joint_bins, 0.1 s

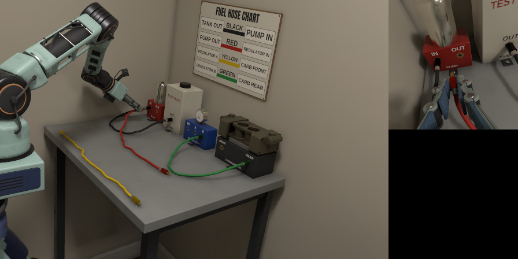R joints -18 60 38 87 63 -51 117, 664 405 76, 80 8 -59, 9 -100 -1, 15. Torso joints 359. Base. Camera -186 -954 580, 62 71 -34, 77 -62 12

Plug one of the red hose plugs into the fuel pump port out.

127 132 127 118 133 126 124 0 128 128 128 128
